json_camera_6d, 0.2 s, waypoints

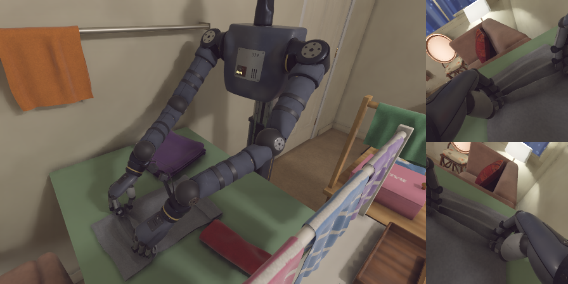R -304 243 771, 4 94 33, -76 24 -60, 0, tips 17 40 123, 22 56 125, 3 56 125, -12 50 121, -28 52 109. L -205 307 672, -24 77 58, 76 -23 62, 0, tips 15 -42 123, 21 -58 125, 4 -56 125, -13 -53 122, -28 -55 109. Base. Camera 1441, 3 -85 -53
{"right": {"position": [-0.304, 0.243, 0.771], "rotation": [0.648, 0.230, -0.726, -0.761, 0.242, -0.603], "gripper": 0.000, "thumb": [0.017, 0.040, 0.123], "index": [0.022, 0.056, 0.125], "middle": [0.003, 0.056, 0.125], "ring": [-0.012, 0.050, 0.121], "little": [-0.028, 0.052, 0.109]}, "left": {"position": [-0.205, 0.307, 0.672], "rotation": [-0.608, -0.591, 0.530, 0.755, -0.225, 0.616], "gripper": 0.000, "thumb": [0.015, -0.042, 0.123], "index": [0.021, -0.058, 0.125], "middle": [0.004, -0.056, 0.125], "ring": [-0.013, -0.053, 0.122], "little": [-0.028, -0.055, 0.109]}, "base": [0.000, 0.000, 0.000]}

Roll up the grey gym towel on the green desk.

{"right": {"position": [-0.304, 0.243, 0.771], "rotation": [0.648, 0.230, -0.726, -0.761, 0.242, -0.602], "gripper": 0.000, "thumb": [0.018, 0.065, 0.112], "index": [0.020, 0.040, 0.119], "middle": [0.004, 0.048, 0.122], "ring": [-0.012, 0.050, 0.122], "little": [-0.028, 0.052, 0.109]}, "left": {"position": [-0.205, 0.307, 0.673], "rotation": [-0.609, -0.591, 0.530, 0.755, -0.226, 0.615], "gripper": 0.000, "thumb": [0.019, -0.065, 0.112], "index": [0.020, -0.042, 0.119], "middle": [0.004, -0.050, 0.122], "ring": [-0.013, -0.051, 0.122], "little": [-0.028, -0.054, 0.109]}, "base": [0.000, 0.000, 0.000]}
